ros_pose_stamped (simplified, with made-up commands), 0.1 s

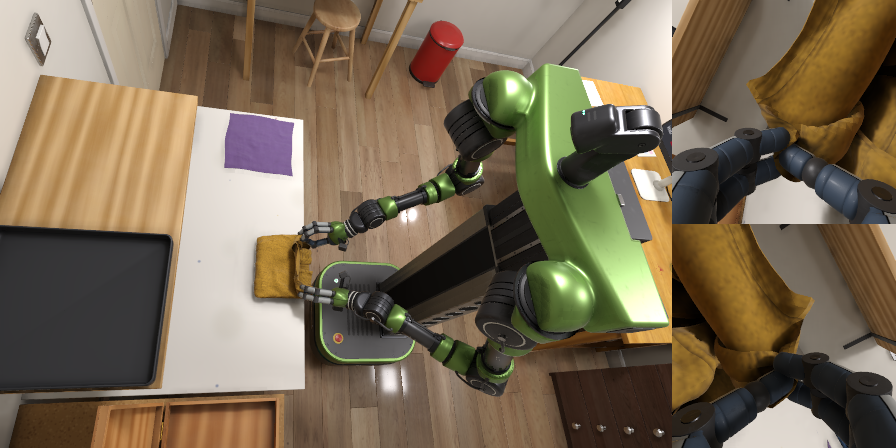R 421 -103 870, 98 17 -3, 10 -41 91, 0, tips 0 -2 140, 12 2 142, -12 7 145. L 421 73 869, 99 -15 -2, -8 -40 -91, 0, tips 0 5 141, 12 -4 143, -12 -7 144. Base. Camera 629 365 2041, -24 -40 -89, -97 3 25
right_pose: {position: {x: 0.4215, y: -0.1026, z: 0.8704}, orientation: {x: 0.569, y: 0.438, z: 0.617, w: 0.323}}
right_gripper: {position: 0.0000}
right_thumb: {thumb_x: 0.0000, thumb_y: -0.0024, thumb_z: 0.1403}
right_index: {index_x: 0.0115, index_y: 0.0017, index_z: 0.1425}
right_middle: {middle_x: -0.0115, middle_y: 0.0069, middle_z: 0.1452}
left_pose: {position: {x: 0.4214, y: 0.0730, z: 0.8689}, orientation: {x: -0.570, y: 0.433, z: -0.614, w: 0.333}}
left_gripper: {position: 0.0000}
left_thumb: {thumb_x: 0.0000, thumb_y: 0.0052, thumb_z: 0.1406}
left_index: {index_x: 0.0115, index_y: -0.0045, index_z: 0.1434}
left_middle: {middle_x: -0.0115, middle_y: -0.0066, middle_z: 0.1440}
base: {forward: 0.0000, left: 0.0000, turn_left: 0.000}

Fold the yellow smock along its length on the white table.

right_pose: {position: {x: 0.4057, y: -0.1028, z: 0.8537}, orientation: {x: 0.543, y: 0.448, z: 0.620, w: 0.345}}
right_thumb: {thumb_x: 0.0000, thumb_y: 0.0147, thumb_z: 0.1297}
right_index: {index_x: 0.0115, index_y: -0.0103, index_z: 0.1356}
right_middle: {middle_x: -0.0115, middle_y: -0.0131, middle_z: 0.1342}
left_pose: {position: {x: 0.4055, y: 0.0724, z: 0.8531}, orientation: {x: -0.544, y: 0.446, z: -0.618, w: 0.351}}
left_thumb: {thumb_x: 0.0000, thumb_y: -0.0132, thumb_z: 0.1298}
left_index: {index_x: 0.0115, index_y: 0.0105, index_z: 0.1356}
left_middle: {middle_x: -0.0115, middle_y: 0.0099, middle_z: 0.1351}
base: {forward: 0.0001, left: 0.0000, turn_left: 0.000}
